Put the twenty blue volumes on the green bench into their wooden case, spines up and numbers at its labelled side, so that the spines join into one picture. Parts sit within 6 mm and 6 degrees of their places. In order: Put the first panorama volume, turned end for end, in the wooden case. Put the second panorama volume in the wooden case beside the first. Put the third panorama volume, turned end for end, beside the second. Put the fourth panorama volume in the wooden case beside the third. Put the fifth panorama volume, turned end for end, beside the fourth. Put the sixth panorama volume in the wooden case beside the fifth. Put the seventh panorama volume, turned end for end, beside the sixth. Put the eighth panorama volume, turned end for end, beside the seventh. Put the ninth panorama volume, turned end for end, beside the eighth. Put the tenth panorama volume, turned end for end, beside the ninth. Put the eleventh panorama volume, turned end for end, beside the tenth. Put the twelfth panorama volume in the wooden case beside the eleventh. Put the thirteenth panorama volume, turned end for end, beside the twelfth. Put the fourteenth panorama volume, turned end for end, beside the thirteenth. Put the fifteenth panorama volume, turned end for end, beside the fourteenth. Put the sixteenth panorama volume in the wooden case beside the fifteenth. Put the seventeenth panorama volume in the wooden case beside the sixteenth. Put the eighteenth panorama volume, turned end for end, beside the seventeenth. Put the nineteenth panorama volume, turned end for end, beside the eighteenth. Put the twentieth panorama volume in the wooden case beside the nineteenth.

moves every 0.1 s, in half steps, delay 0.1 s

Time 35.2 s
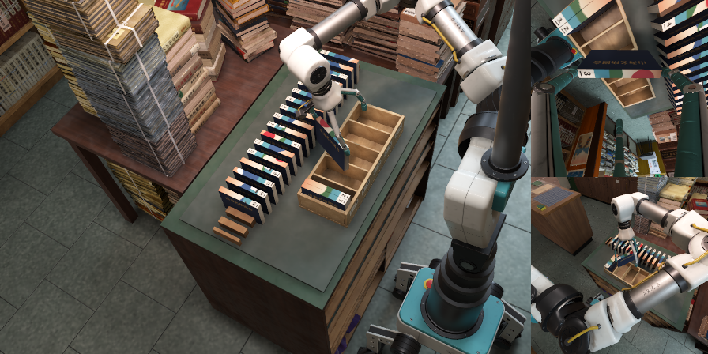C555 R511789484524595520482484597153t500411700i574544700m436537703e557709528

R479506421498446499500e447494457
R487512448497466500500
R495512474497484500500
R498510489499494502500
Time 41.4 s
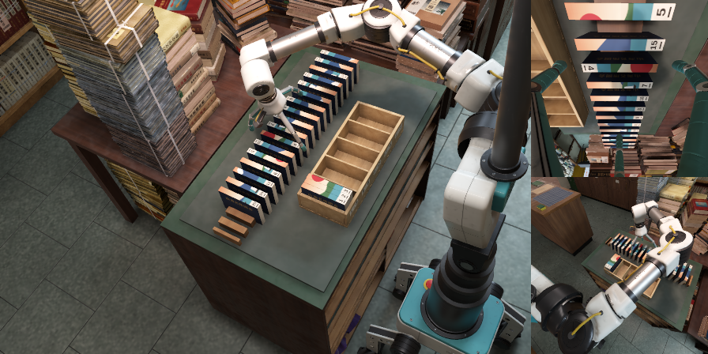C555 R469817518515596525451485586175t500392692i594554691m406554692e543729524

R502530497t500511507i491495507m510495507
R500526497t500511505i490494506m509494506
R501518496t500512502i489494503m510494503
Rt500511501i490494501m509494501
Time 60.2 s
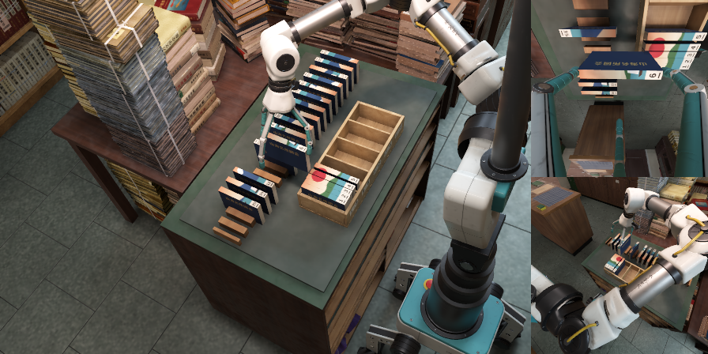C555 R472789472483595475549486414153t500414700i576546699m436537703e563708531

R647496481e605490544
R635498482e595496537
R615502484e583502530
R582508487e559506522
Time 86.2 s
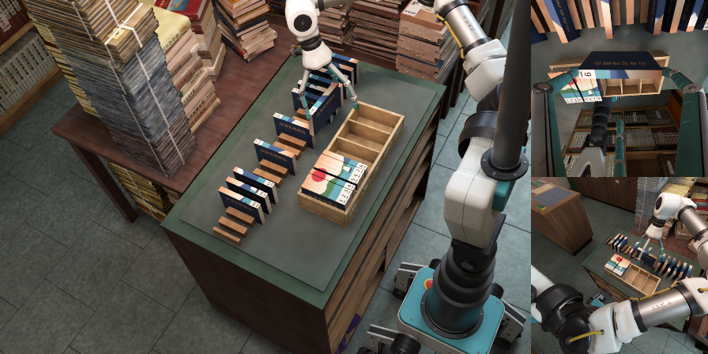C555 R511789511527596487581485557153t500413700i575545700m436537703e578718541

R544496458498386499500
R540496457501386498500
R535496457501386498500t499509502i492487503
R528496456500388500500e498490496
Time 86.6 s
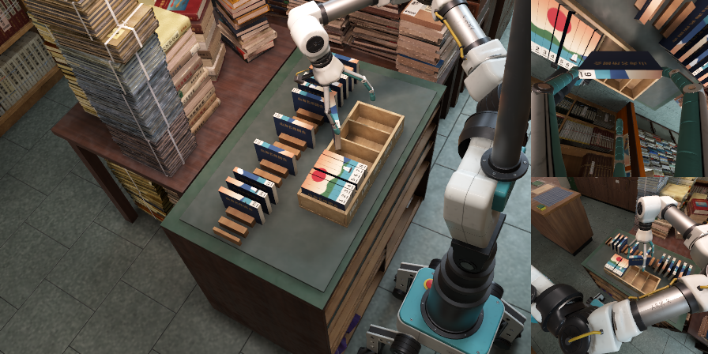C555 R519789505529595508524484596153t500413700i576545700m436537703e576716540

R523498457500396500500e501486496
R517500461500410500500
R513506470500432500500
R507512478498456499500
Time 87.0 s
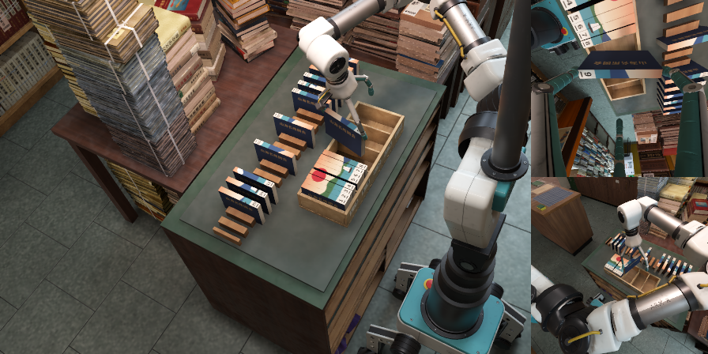C555 R522789499519595524464484592154t500413700i577545700m436537703e575714539

R504514488498478499500
R502510494
hold
hold
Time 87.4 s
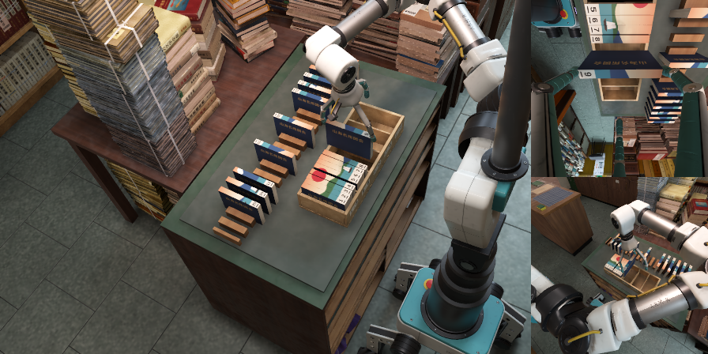C555 R522792498516595526451485586154t500413700i577545700m436537703e575715539

hold
R500502497
R500510497503502500500
R500522497
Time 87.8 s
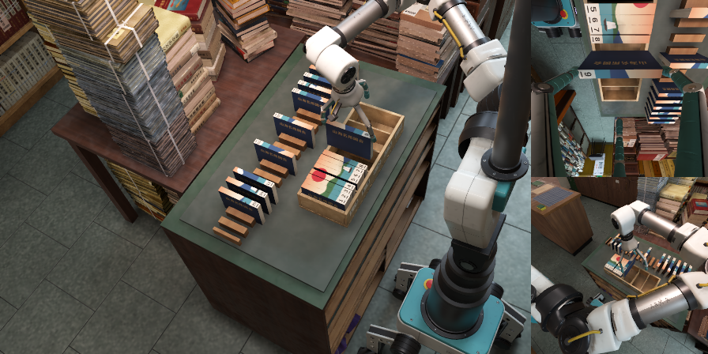C555 R522792498516595526451485586154t500413700i577545700m436537703e574715539

R499532494503500500500
R499542494
R499548494
R499554494499500502500
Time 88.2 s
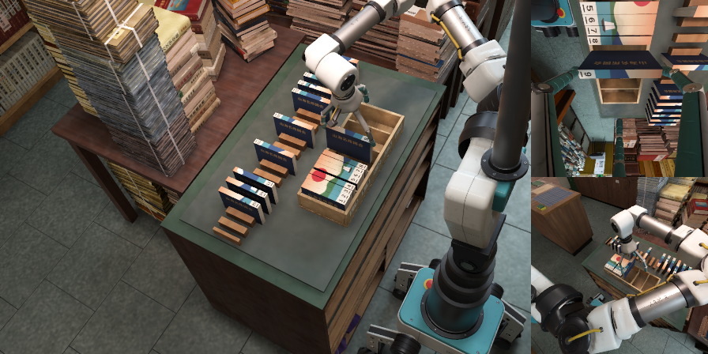C555 R522799498517595527451484586154t500413700i577545700m436537703e572719539

R498558493e492526507
R500560493496500502500e498528506
R500562493496500502500
R499558494495500504500
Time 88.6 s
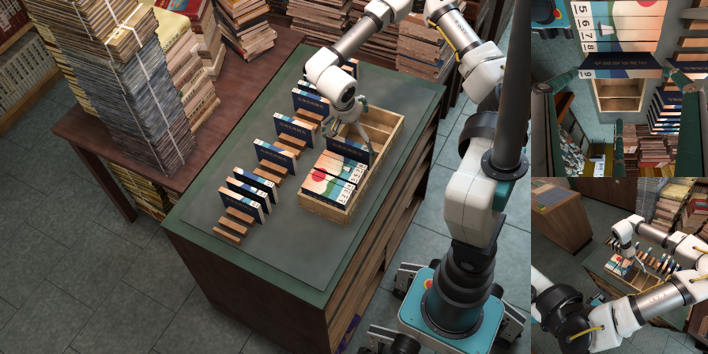C555 R522810497516595526452484586154t500413700i577545700m436537703e570723540

R500552497
R501536496
R501522496
hold
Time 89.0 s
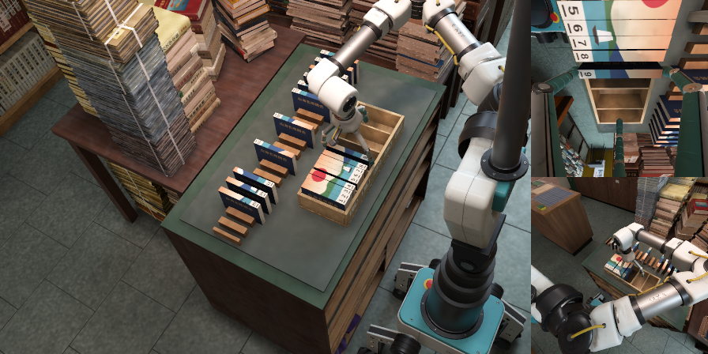C555 R522819497515596525452485586154t500413700i577545700m436537703e570728541

hold
hold
R500500497t500507501i492491502
R500502497t500502501i497497501
Rt500499500i501500500m499500500
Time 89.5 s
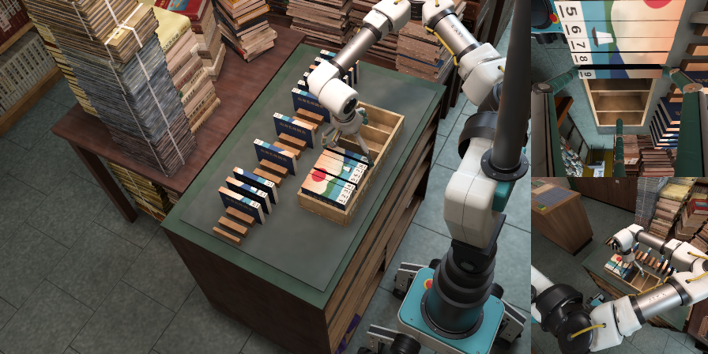C555 R521820496515596524452485586154t500413700i577545699m436537703e570728541

R501500498t500499500i501500500m499501500
R502494497t500498500i502500500m498501500
R501486498t500498500i502501500m497502500
R500466500t500495500i505502500m492505500
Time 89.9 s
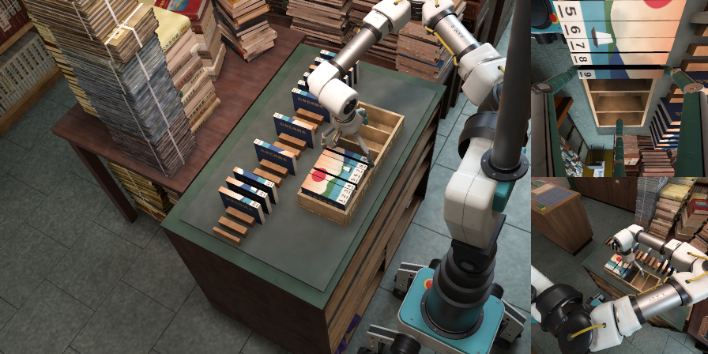C555 R521820496515596524452485586158t500410700i579546699m435538703e570728541

R501452508t500490498i509505497m483510497
R500452530t500485494i512507493m479512492
R499466557t500485492i513507491m480511489
R495482592t500491494i507504495m487507492e564498521
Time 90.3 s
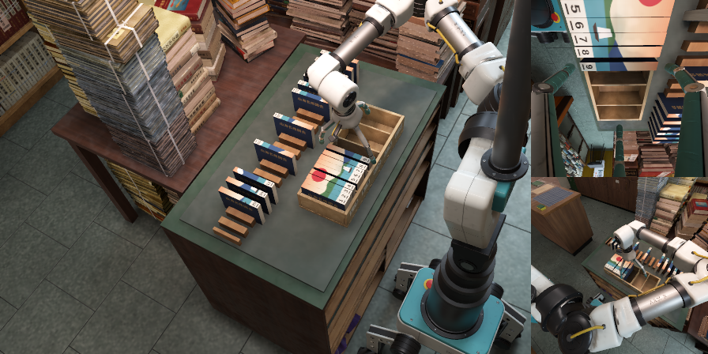C555 R521813500515596525452485586175t500397695i590552695m415549698e575725542

R492490620e571502522
R493496638
R493496645m499501499
R494498646
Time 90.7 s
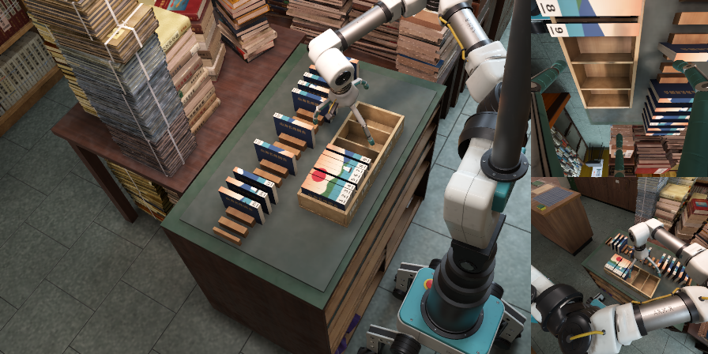C555 R520811521515596524452486586175t500391691i595555691m406554692e588726546

R493498648
R493496648503498500500
R493496648e526508505
R491496647e513506502
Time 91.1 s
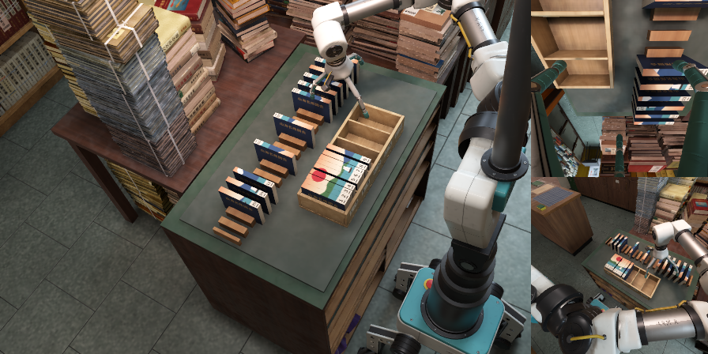C555 R519811548515596524451486586175t500391691i595555691m405555691e595729548

R491496647e504502501
R493496645e494510501
R494498644e483510499
R494500631
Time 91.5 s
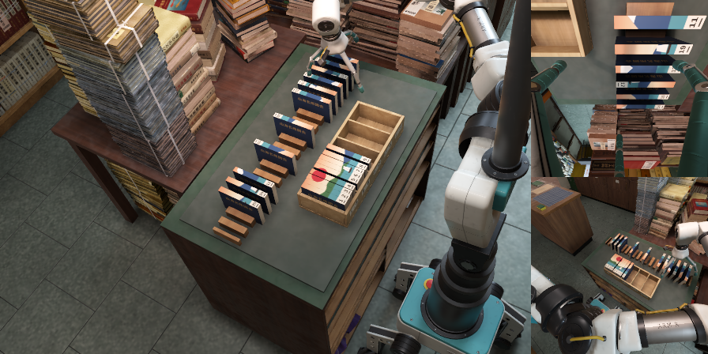C555 R518811575515596524451486586175t500391691i595555691m405555691e595730548

R495504612
R498514579
R498522549
R499520522
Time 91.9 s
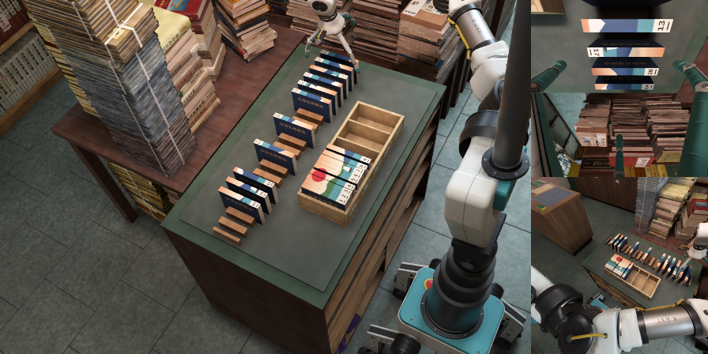C555 R517813594515596524451486586175t500391691i595555691m405555691e590732547

R500514507
R500506500
hold
R501498496
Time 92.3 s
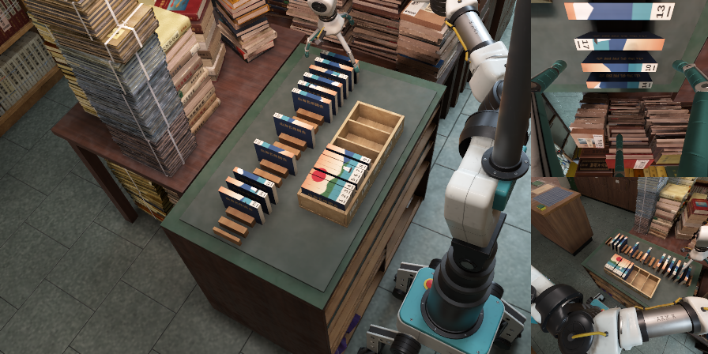C555 R517816596515596525451486586175t500391691i595555691m405555691e590733547

hold
hold
R502508497t500502502i497498502m502499502
R502518497t500507505i493496505m507496505
R502528497t500511507i490494507m510494507
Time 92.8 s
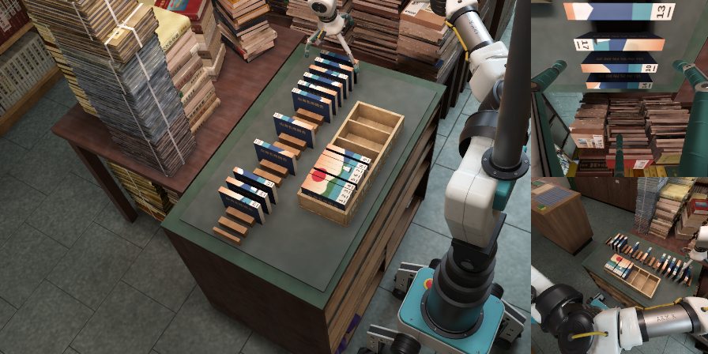C555 R517817596515596525451485586175t500392692i594554692m406554692e590734548

R501528498t500512506i490494506m510494506
R500518497t500512504i491494504m509495504
Rt500510502i491495502m509495502
R501498496t500511501i490494501m509495501
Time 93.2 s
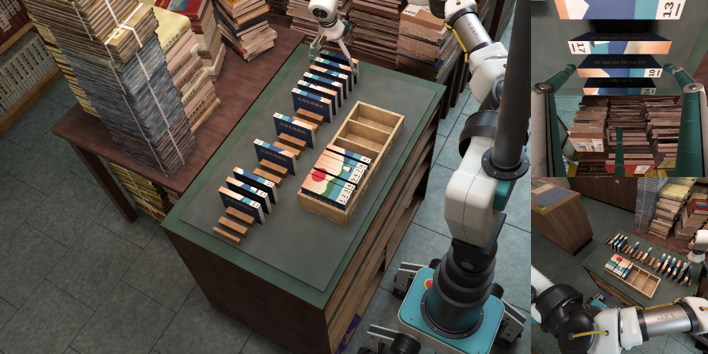C555 R517822596515596525451485586174t500408700i581547699m418547699e589735548

Rt500505500i490494500m511494500
Rt500501501i497497502m502499502
Rt500505502i492493504m505497503
R500484497t500509503i491492504m505497503
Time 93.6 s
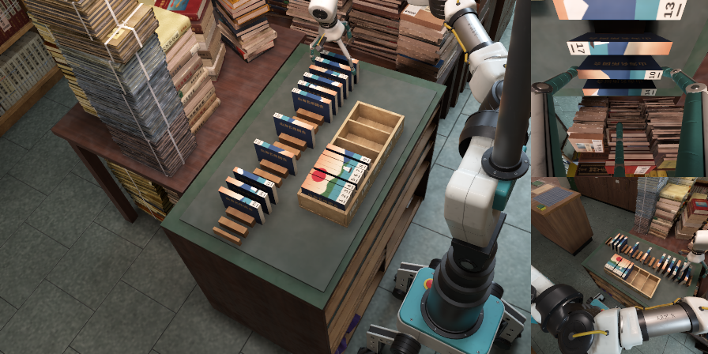C555 R517822596515596525451485586162t500411700i576545699m427542701e589735548

R501468498t500509502i490492503m508496502
R500436497i492491502
R502406494
R501378488500506500500i492490503
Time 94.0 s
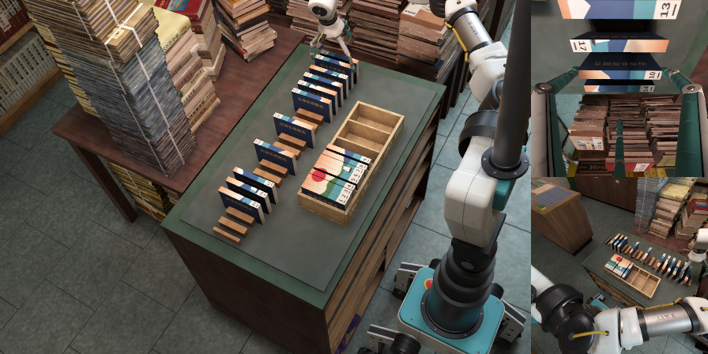C555 R517816596515596525451485586155t500413700i575546700m435538703e590732547

R506368479500514500500
R509380454500534500500
R518404426500556500500
R523438394501582498500i491489502e492472491
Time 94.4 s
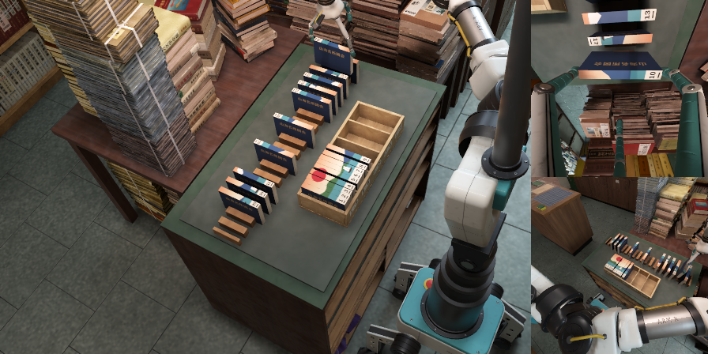C555 R518795592518596523462485591155t500413700i576546700m435538703e591724546

R524464370500600497500
R523484354498612499500
R519492349498616499500i492488503
R517494345498618499500e510494500
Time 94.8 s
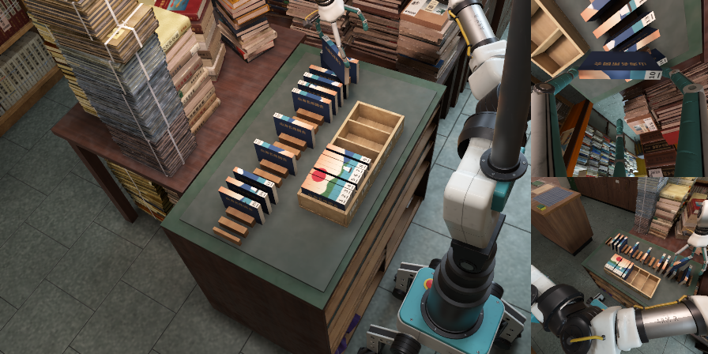C555 R523789568528596509521485597154t500413700i575546700m435538703e591723546

R510496344498618499500e514494501
R503496344497618500500e523496503
R499500346497618500500e530512507
R493500351497618500500e534514508
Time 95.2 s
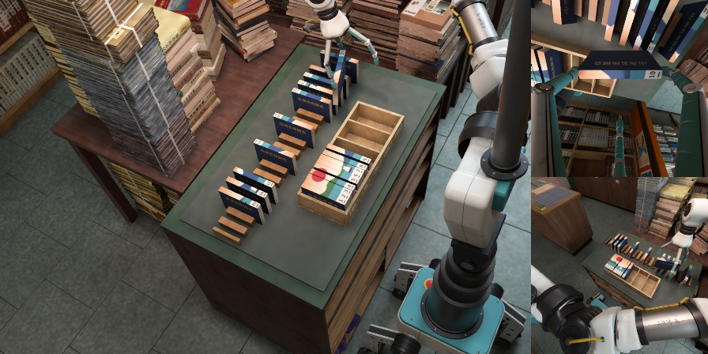C555 R524789540527596489579484559155t500413700i576545700m435538703e594721546

R489498353497618500500e540510507
R485498355497618500500e538510506
R482498361497618500500e536510505
R479496369499618502500
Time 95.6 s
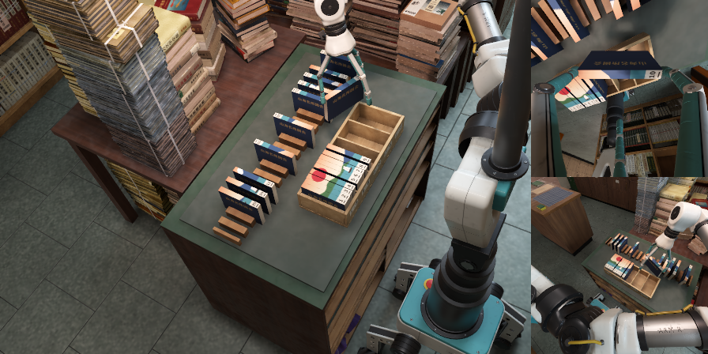C555 R521789513513596473599485493155t500413700i576545700m435538703e600722547

R479496376499618502500
R482496388499608502500
R485500404497596500500
R488504430497572500500e507488498
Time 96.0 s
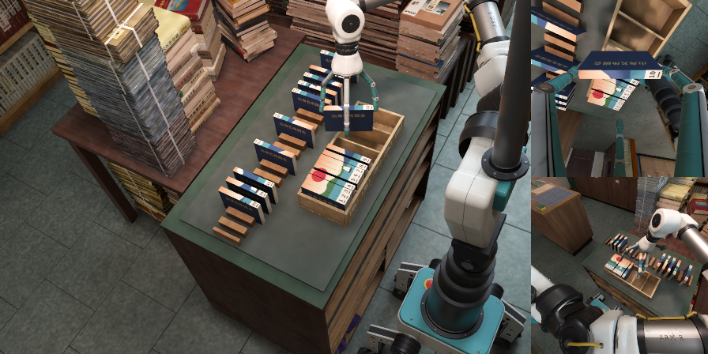C555 R515789492492596472571486431155t500413700i576545700m435538703e603721547

R492510454497548500500e504492498
R495512476499524502500e506496499
R500510490500510500500
hold
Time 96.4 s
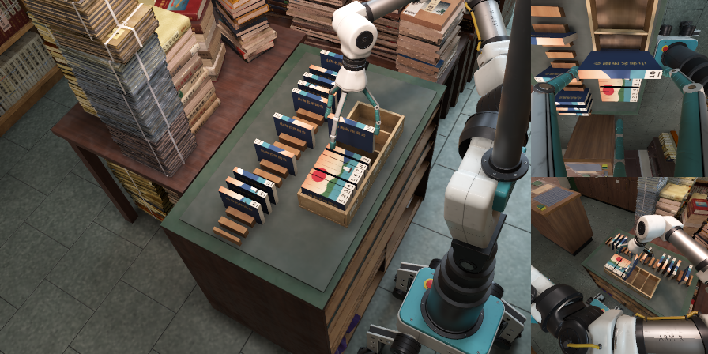C555 R513791485484595474549485414155t500413700i576545700m435538703e603719546

R502500497
hold
hold
R501502498499500502500
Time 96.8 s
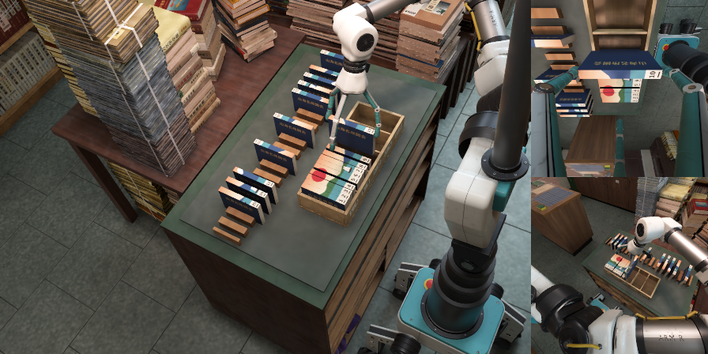C555 R514792485484595474549485414155t500413700i576545700m435538703e603719546

R503508500496500502500
R504522498
R502532497
R499542494
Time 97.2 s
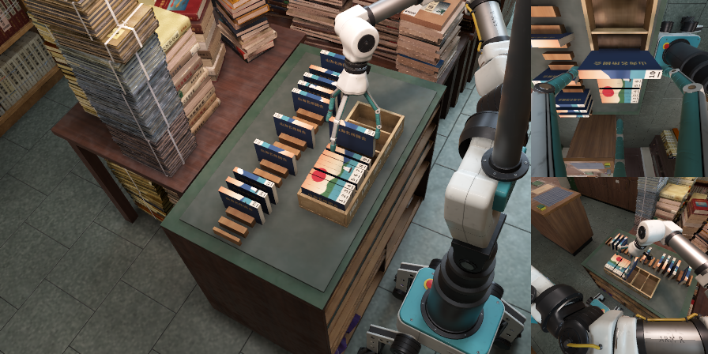C555 R514796485483595472549483414155t500413700i576545700m435538703e604722547

R496548495
R499552494500500500500
R499556494499500502500
R499558494498500503500
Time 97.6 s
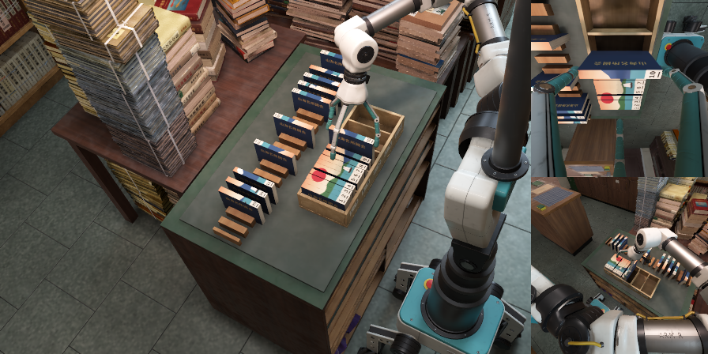C555 R513805484483594472549483415155t500413700i576545700m435538703e603725548

R499560494498500503500e504526508
R499556494496500502500e502524504
R501548496496500502500
R501536496499500502500
